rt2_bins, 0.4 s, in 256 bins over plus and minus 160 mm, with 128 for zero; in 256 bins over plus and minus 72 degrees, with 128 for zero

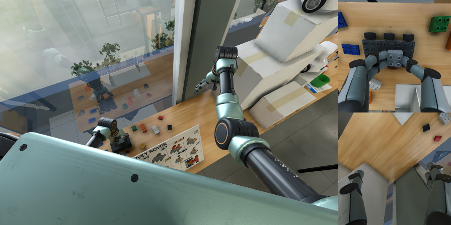R 616 -90 333, 0 0 -100, 0 100 0, 126, tips 0 -75 146, 12 74 147, -12 74 147. L 309 382 71, -2 1 -100, 64 -77 -2, 25, tips 0 22 145, 12 -21 146, -12 -21 146. Base. Camera 120 17 928, 47 12 -87, 24 -97 0

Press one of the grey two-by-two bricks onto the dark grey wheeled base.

0 127 128 128 128 128 128 0 128 128 128 128 128 128 128 128 128 128 128 126 128 127 129 233 128 128 128 128 128 128 128 128 128 128 128 128
